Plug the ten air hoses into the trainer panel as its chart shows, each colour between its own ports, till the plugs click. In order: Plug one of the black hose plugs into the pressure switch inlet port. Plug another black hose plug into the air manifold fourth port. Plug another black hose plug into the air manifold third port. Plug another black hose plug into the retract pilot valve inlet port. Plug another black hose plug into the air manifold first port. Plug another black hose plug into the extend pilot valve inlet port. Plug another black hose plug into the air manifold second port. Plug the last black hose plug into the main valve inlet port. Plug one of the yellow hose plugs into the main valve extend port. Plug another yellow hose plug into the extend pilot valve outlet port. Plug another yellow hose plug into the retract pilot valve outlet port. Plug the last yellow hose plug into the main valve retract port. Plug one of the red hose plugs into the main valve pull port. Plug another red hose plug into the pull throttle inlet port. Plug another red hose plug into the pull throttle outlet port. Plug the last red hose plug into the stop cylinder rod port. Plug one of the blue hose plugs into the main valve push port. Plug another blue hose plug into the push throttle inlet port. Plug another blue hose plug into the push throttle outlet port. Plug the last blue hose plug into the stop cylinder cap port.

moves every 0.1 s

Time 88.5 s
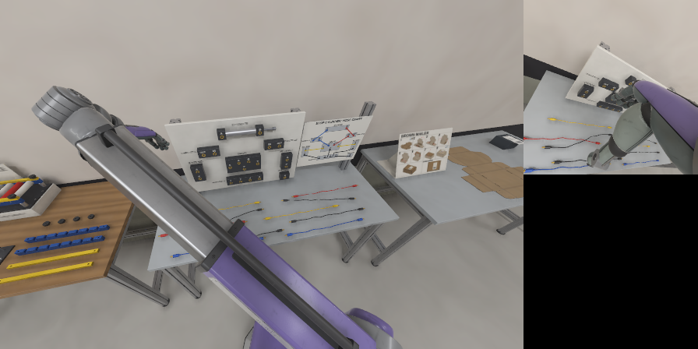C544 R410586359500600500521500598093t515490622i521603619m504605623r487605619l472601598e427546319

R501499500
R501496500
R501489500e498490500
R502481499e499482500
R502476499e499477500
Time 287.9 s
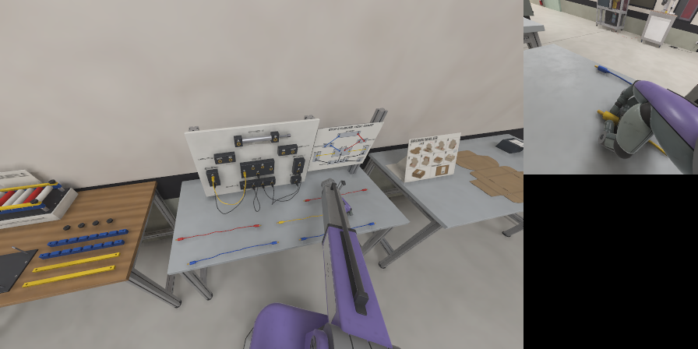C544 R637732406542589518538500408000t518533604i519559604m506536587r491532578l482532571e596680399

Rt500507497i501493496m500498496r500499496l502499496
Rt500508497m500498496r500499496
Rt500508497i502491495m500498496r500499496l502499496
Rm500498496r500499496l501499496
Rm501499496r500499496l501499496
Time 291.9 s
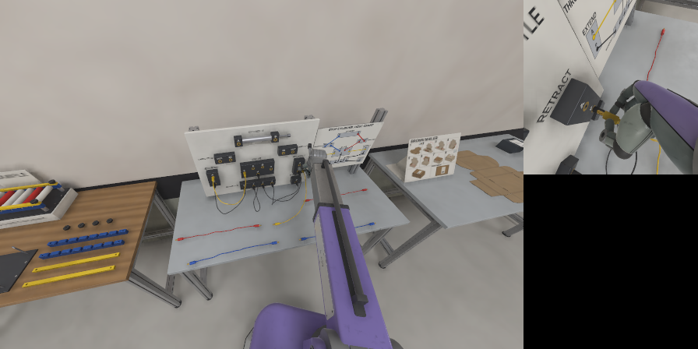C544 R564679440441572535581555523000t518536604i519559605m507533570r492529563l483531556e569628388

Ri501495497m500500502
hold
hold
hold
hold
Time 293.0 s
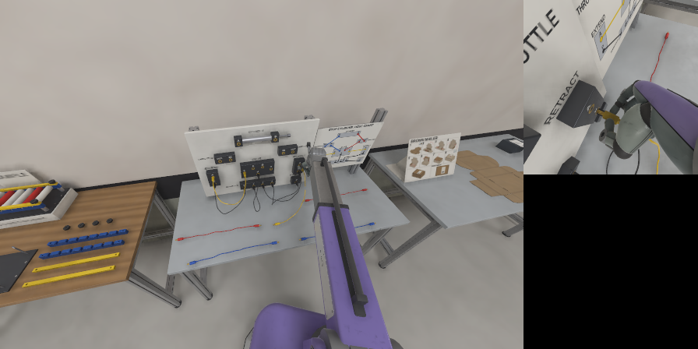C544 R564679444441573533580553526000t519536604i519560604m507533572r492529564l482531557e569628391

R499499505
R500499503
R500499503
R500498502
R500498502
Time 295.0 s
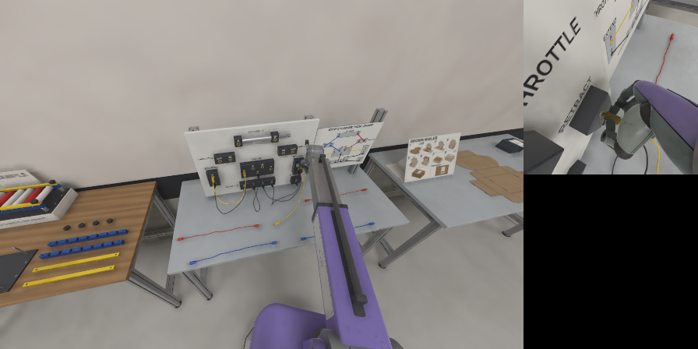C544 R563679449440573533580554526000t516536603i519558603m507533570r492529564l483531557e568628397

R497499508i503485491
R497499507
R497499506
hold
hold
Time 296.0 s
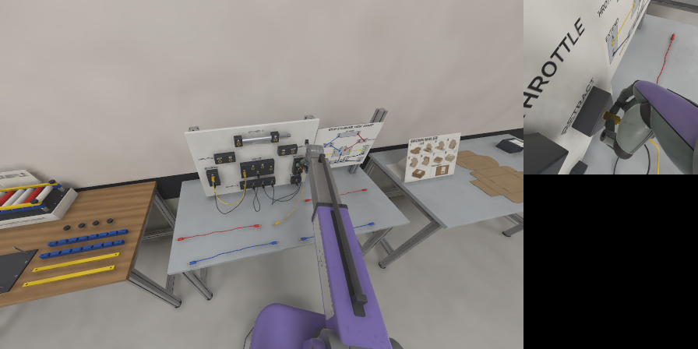C544 R562679449440573533580554526000t518536604i519558603m507533570r492529564l483531557e568628397

hold
Rt502512491i502487492m500500499l501500500
Rt501508495i501492496
Rt501506496i501494497
hold
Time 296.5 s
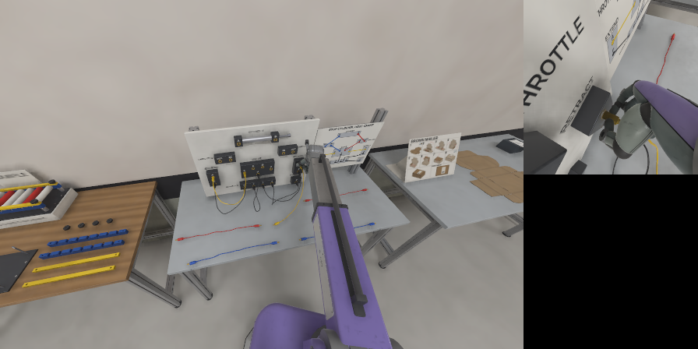C544 R563679449440573533580554526000t519536604i519559604m507533570r492529563l483531556e568628396

Ri501493496
R501499498t500504498i500494497
R501499499t500502499i500498499r500500499
R500499500t500500499i500501500r500500501l500500501
Rt500500499r499500500l499500500
R500499500t500499500i500501500r500500499l501500500
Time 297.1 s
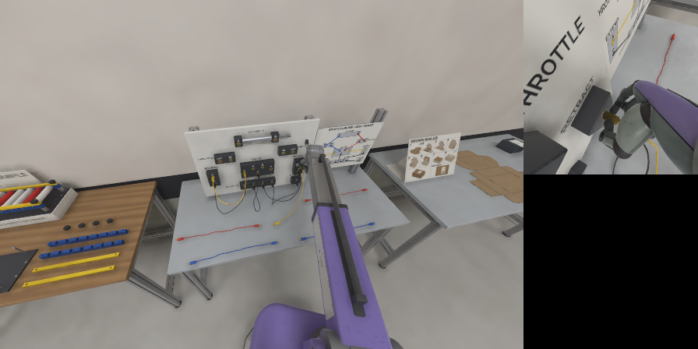C544 R562679449440573533580554526000t519535604i519561604m507533570r492529564l482531557e568628397

Rt500498500r500500499l501500500
R501499500t500496500i500503501l501500500
R501498500t499493501i499507501m500500505r500500503l500500504
R502497499t499492501i498509501m500501511r499501506l500500509
R504494496t499495501i498506500m500501511l500500506
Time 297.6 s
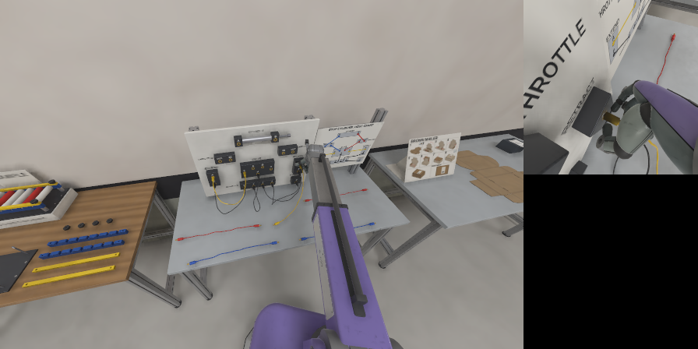C544 R563679449440573533580554526009t518527605i518569606m507533577r492529568l482530562e568628397

R506492493t499498499m499503510r499502509l500502509
R510487489m499503507
R514483484t500500499r500501506l500501506
R518481474m500501503r500501503
R518481467i500499500l500501502
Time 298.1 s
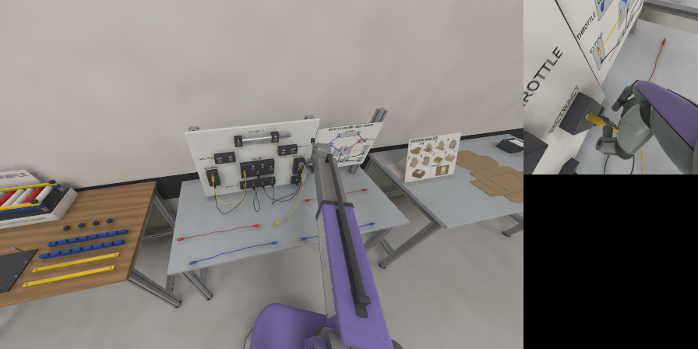C544 R569672441440573533580554526012t517526604i517570605m506536586r492531578l482532569e572623391

R516485465
R512490468
R507495479
Rl501500501
hold
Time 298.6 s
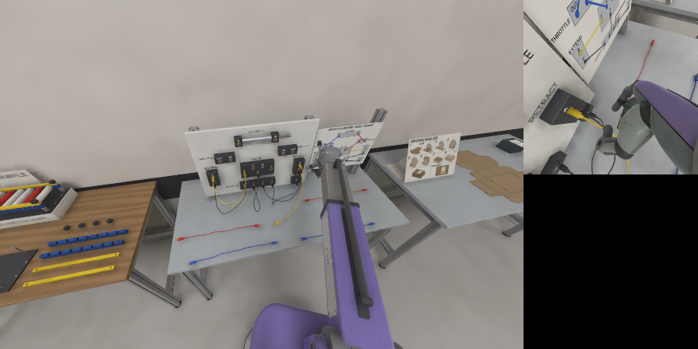C544 R573669431440573533580554526012t517526604i517569605m506536586r492532578l482532570e576619379

hold
R501498493500496498500
R501498485501491497500
R496503479502486496500
R490510477502483495500
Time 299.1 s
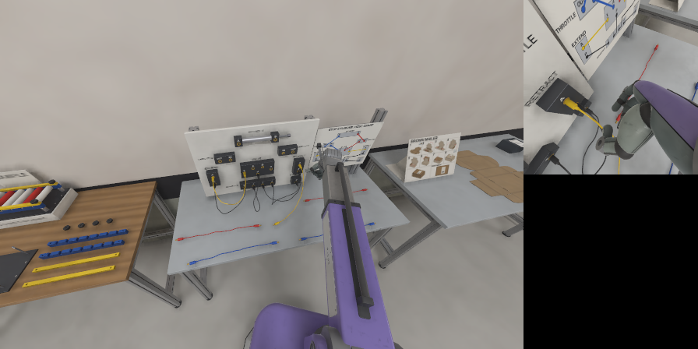C544 R572670426440575526578550537012t517526604i517569605m506536586r492532578l482532570e577619375

R485515478502481495500
R484516479502480495500
R483517480503480495500
R483517481503481495500
R482518482504481496500
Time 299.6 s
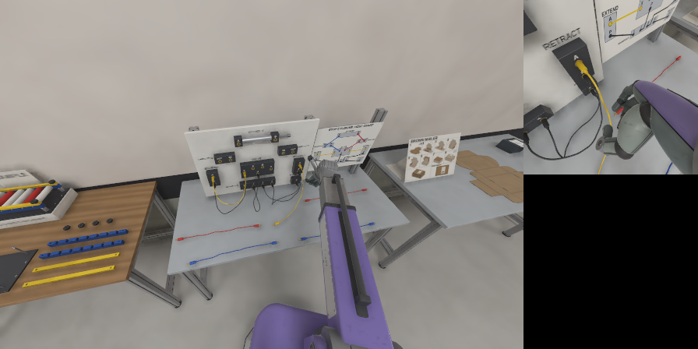C544 R563679416441580510566541563012t517526604i517569605m506536586r492532578l482532570e573627366

R482518482504481496500
R482518481504481496500
R482518482504481496500
R482518482505481497500
R482518482505481498500
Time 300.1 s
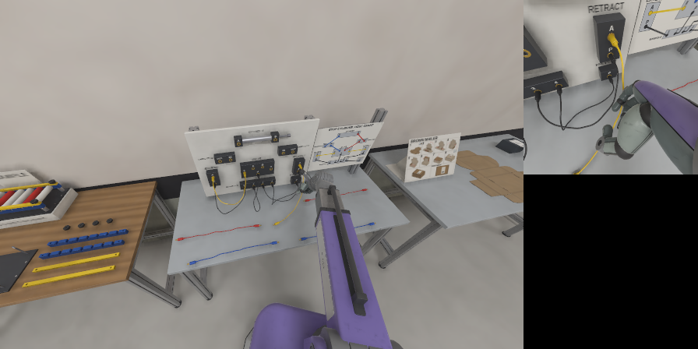C544 R554688407445583497544532584012t517526604i517569605m506536586r492532578l482532570e569635359

R482518482505481498500
R482518482505481498500
R482518482506481498500
R482519483506481498500
R482519483505481499500
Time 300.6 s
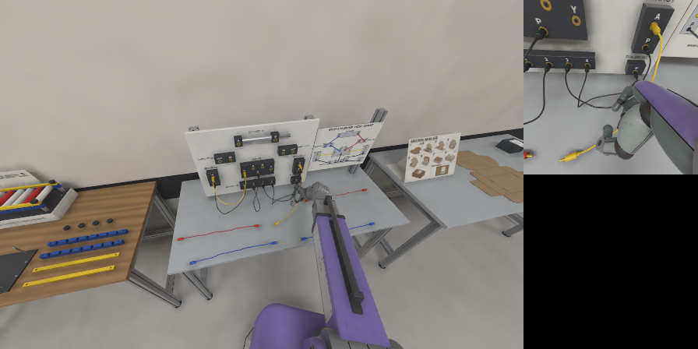C544 R545698398451586488515522596012t517526604i517569605m506536586r492532578l482532570e566644352

R482520483505481499500
R482520483506481500500
R483520483506481500500
R484521483506481501500
R484522484506481501500
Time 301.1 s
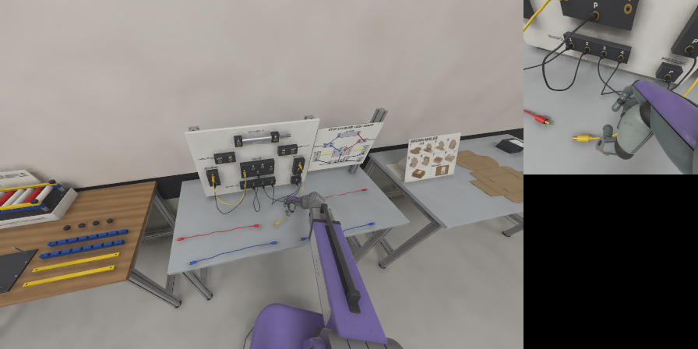C544 R537709390456588482483512598012t517526604i517569605m506536586r492532578l482532570e564654349

R485523485506481501500
R487524487505481501500
R491525490505482502500
R495525494505483502500
R498522497504486502500
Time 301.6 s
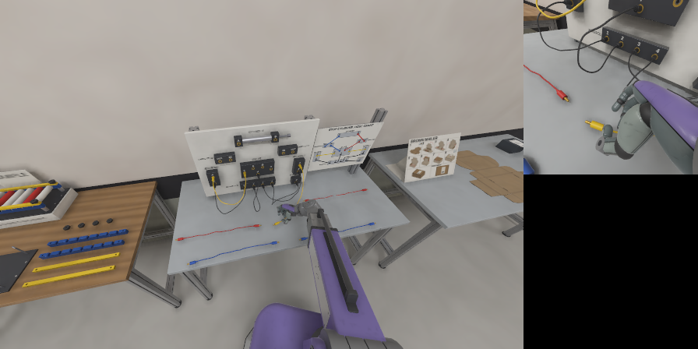C544 R532721385461589477454503589012t517526604i517569605m506536586r492532578l482532570e564666350

R500517499503489501500
R501510499
hold
hold
hold
R492503496500499501500
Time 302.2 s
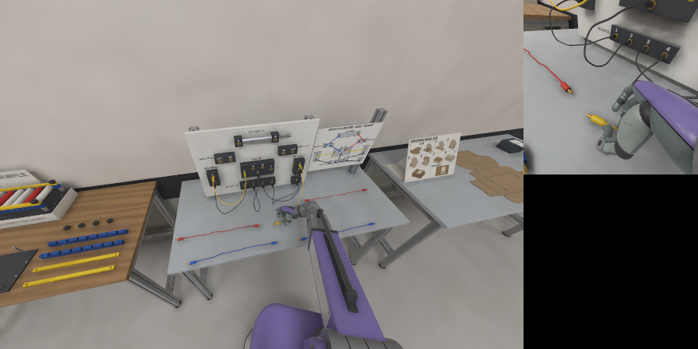C544 R532725385462589476448501585012t517526604i517569605m506536586r492532578l482532570e566671352

R485508492
R486513492501499501500
R493514495
R498511498
R500507499
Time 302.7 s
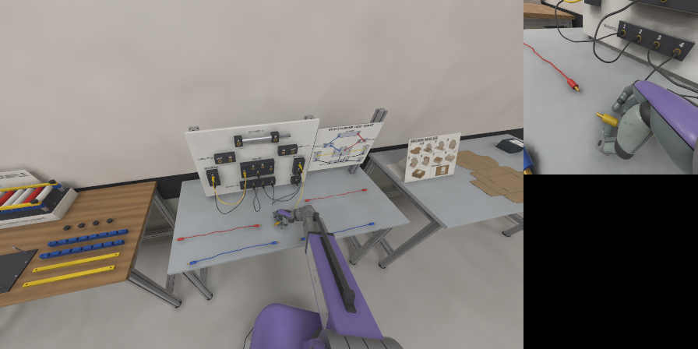C544 R527730383461589476447499585012t517526604i517569605m506536586r492532578l482532570e562676351

R501505499
R501503499
hold
hold
R500501499t500504500i500497500
Rt500505500i500496500
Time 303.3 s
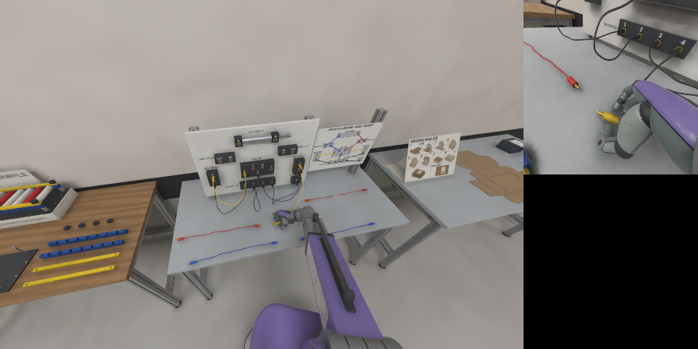C544 R527732383461589476447499585009t518528604i518568605m506536587r492532578l482532570e562677351

Ri500496500
R501501499t500503500i501496500
Ri501496500
Rt500502500i501496500
Rt499502500i500496499
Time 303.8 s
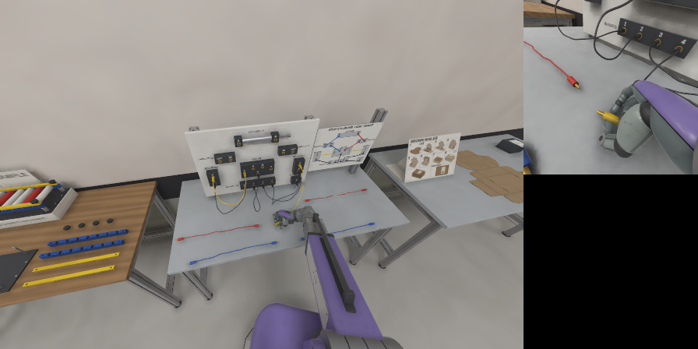C544 R527732383461589476447499585002t518532604i519562604m506536587r492532578l482532570e562677351

Rt499503500i500496499
Rt499503500i500496499
Rt499501500i500499500
Rt500503499i501496498m500500499r500499498l500500499
Rt500507497i501493496m500498496r500499496l501499496
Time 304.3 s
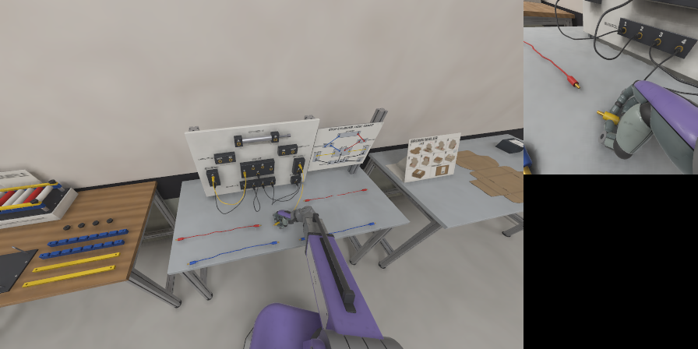C544 R527732383461589476447500585000t518534603i519559604m506536586r492532578l482532570e562677351

Rt500509496i502491495
Ri502491495m500498496r500499496l502499496
Rm500498496r500499496l502500496
Rt500508496m500498496r500499496l502500496
Rm500499496r500499496l501499496
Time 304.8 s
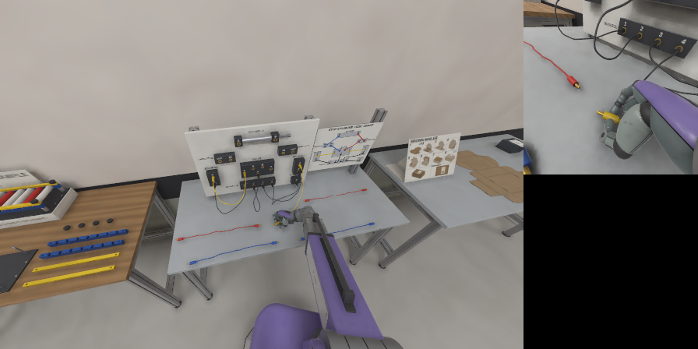C544 R527732383461589476447499585000t518536604i520559604m506532579r492530572l484531563e562677351

Rm500499496r500499496l500499496
Rm500499496r500499496l500499496
R500499500m500499496r500499496
R500493500m500500496r500499496l500501498
R500486500500501500500
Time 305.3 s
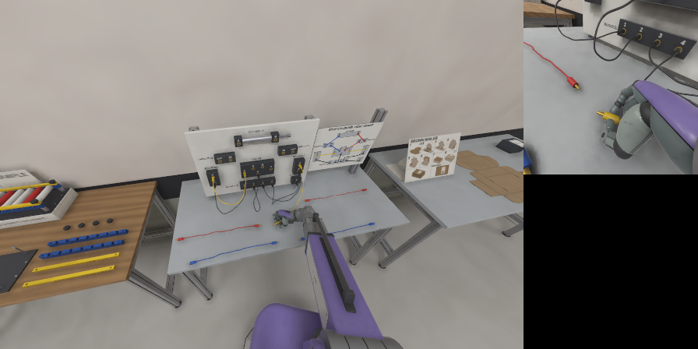C544 R527730383461589476447500585000t518536604i520559604m507532573r492528567l483530558e562677350

R501480499499505500500t500505497i500493497m500500497r500500497l500501499
R501477499499509500500t500502498i500496498m500501498
R502473499499515500500r500501498l501500501
R502471499499518499500m500501500l501500502
R502469499498520499500t500503498i501494497
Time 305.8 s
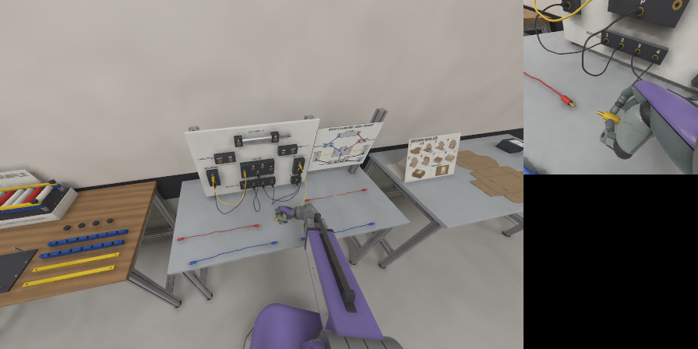C544 R527718383458589483466502594000t518536604i519559604m507533571r492529565l483531557e560666344

R502470500498520500500t500504497i501493496
R503470502499521500500t501505497m500500499l501500500
R503471505499521500500t501506496i502492495r499500498
R502473511499521500500t501507496i502491495
R501475518499520500500t501508495
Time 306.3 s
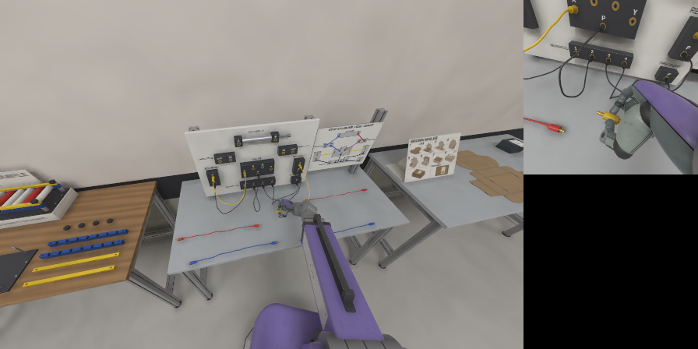C544 R528705387454589496501505600000t518536604i519559604m507533570r492529565l483531557e555654337

R500476520499520500500r500500498
R499476519498521501500l500500501
R498476516498521501500
R498478514499521501500
R498480513499520501500
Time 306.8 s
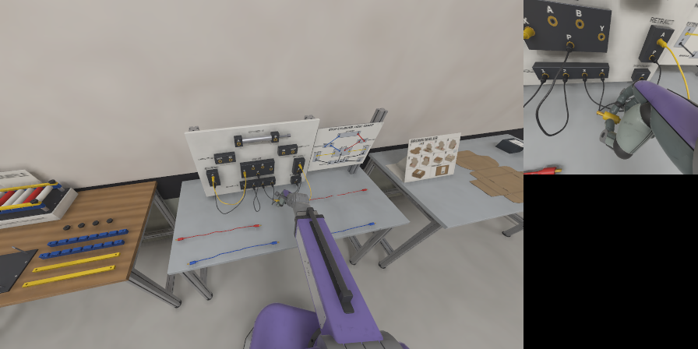C544 R527694396454588510535508593000t518536604i519559604m507533570r492529564l483531557e547644339

R498480515499521501500
R497482518499521501500
R496484522499521501500
R496486524499521501500
R496486525499521501500
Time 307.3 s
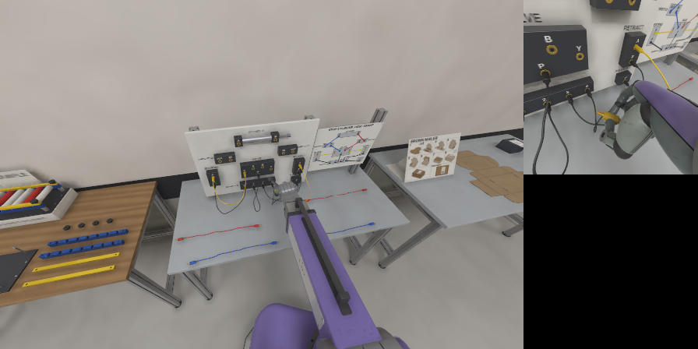C544 R526686406459588523564511576000t518536604i519559604m507533570r492529564l483531557e536637346

R496486525499521501500
R496486525499520501500
R496488525499520502500
R496488525499521502500
R495490526499521502500
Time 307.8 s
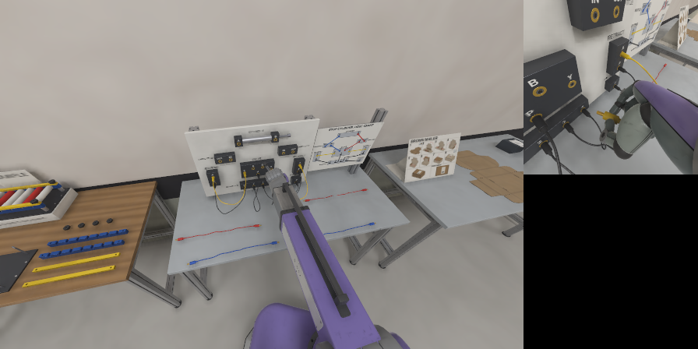C544 R524680419466588534586514549000t518536604i519559604m507533570r492529564l483531557e526632360

R494492526500520501500
R495496524500518501500
R495499521500515501500
R496501519500511501500
R497502516500506500500
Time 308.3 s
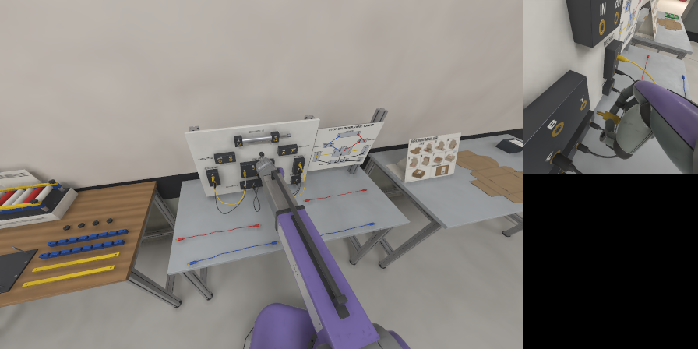C544 R521679431475587542595516525000t518536604i519559604m507533570r492529564l483531557e516631374

R499501509t501505496i501494497m500500499l501500500
R500500503500501500500t500503497i500496498
Rt500503498m500500501l501500501
Rm500500502r499501499l501500502
hold
hold
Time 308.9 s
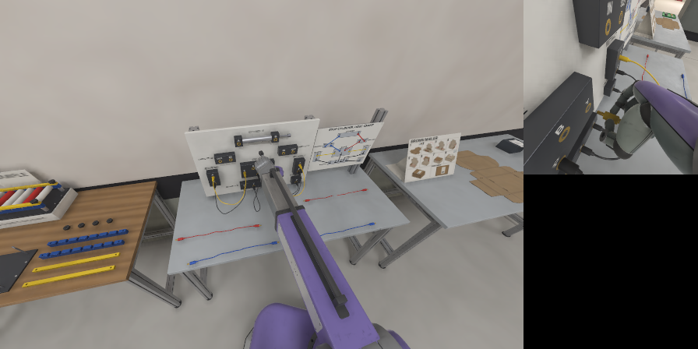C544 R521680433475587542596516524000t518536604i519560604m507533571r492529565l483531557e514631378

hold
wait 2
R500498503
R499498507499501500500
R499499508
R499499507
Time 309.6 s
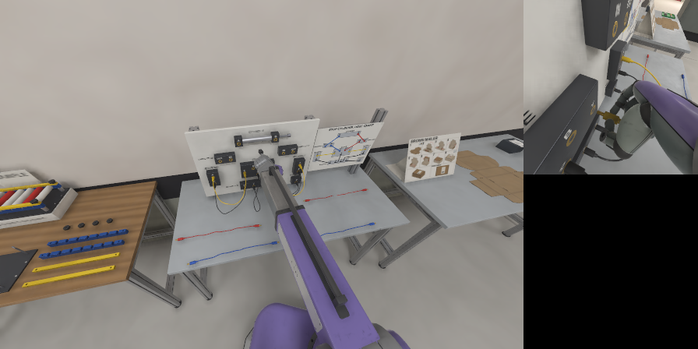C544 R521679435476588541596516523000t518536604i519560604m507532571r492529565l483531557e514631380

R500499505
R500498504
R500499503
R500499502
R500499502
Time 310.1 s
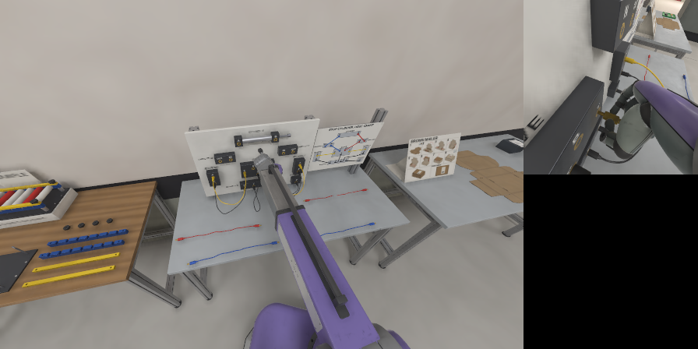C544 R520680437476588541596516523000t518536604i519560604m507532571r492529565l483531557e513631383

hold
R501498501
hold
hold
Ri501494497
Rt501504497i502493497
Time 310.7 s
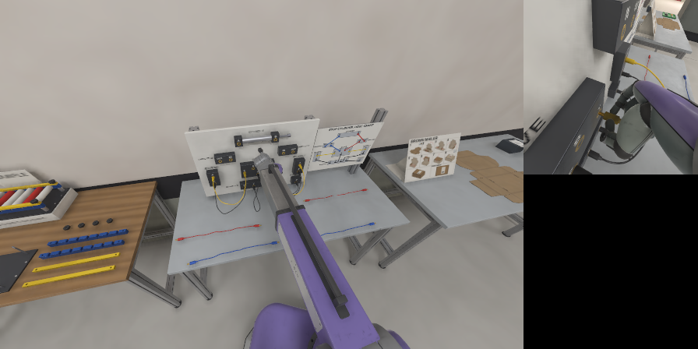C544 R520679438476588541596516523000t517536604i519560604m507532571r492529565l483531557e513631383

R500499500t501508495i502490495
Rt502513492i503486491
R499499502t502515491i503484490m500500499r500500498l500500501
R499500503t502515490i503485490
R499500504l501500500
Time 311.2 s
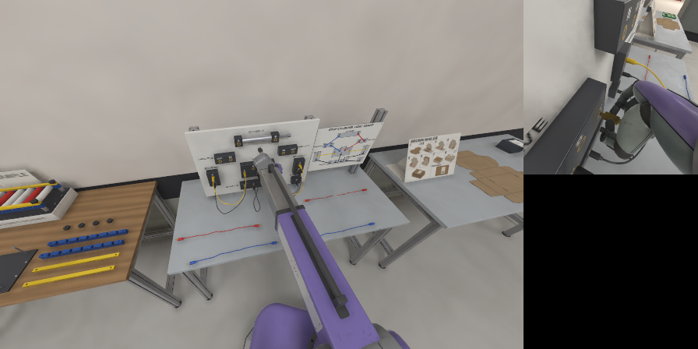C544 R520679439476588541596516523000t517536604i519558604m507532571r492529565l482531557e513631384

R499500505m500500499
R499499505
R498499506
R498500507
R498500508
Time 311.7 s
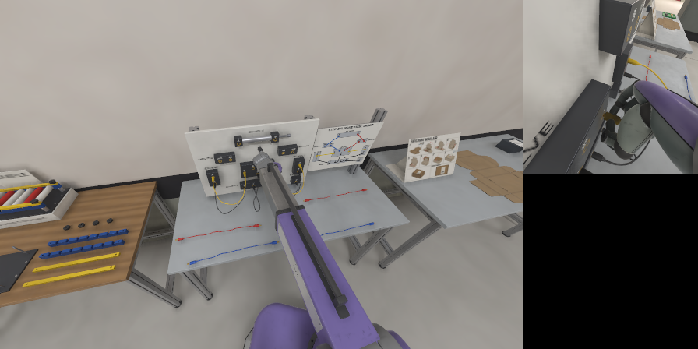C544 R519679441476588541596516523000t516536604i519558603m507533570r492529564l483531557e512631386

R498500507
hold
hold
R499500501
R500499498
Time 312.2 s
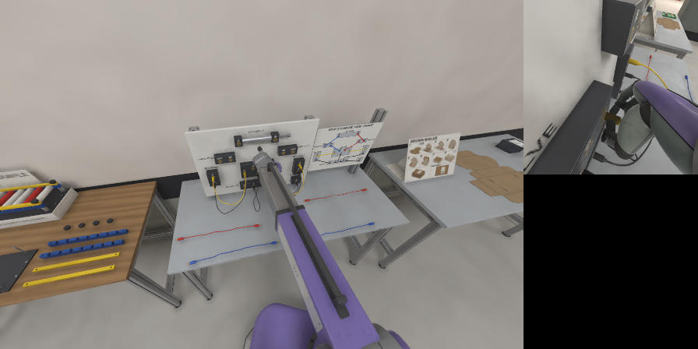C544 R519679441476588542596516522000t516536604i519558603m507533570r492529564l483531557e512631387

R501499496500499500500
R501499495
hold
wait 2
R501498498t501508495i501493496r500500499
R501498499t499500500i500501500r500500501l499500500
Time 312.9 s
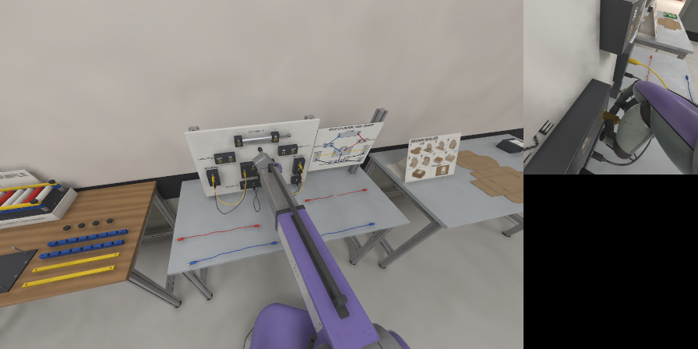C544 R520680440476588541596516523000t518536604i520558603m507533570r492529564l483531557e513631385

Rt500499500r499500500l499500500
R501499500r500500499l501500500
Rt500499500i500500499r500500499l501500500
Rt500498500i500501500
R501498499t500495499i499505501m500500501r500500501l500500501
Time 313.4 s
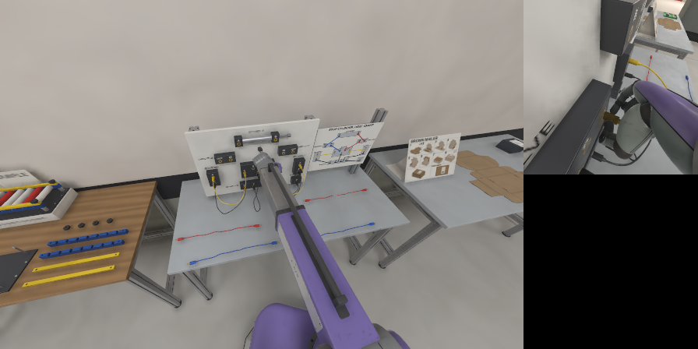C544 R520679440476588541596516523000t518533605i519561604m507533570r492529564l483531557e513631385

R501497498t499491500i498509502m500501508r500501507l500500506
R502494496m500501511r499501506l500500505
R503491493t500496500m500502511l500501509
R505485488m500503508r499501503l500501505
R507480482m500503506r500501503
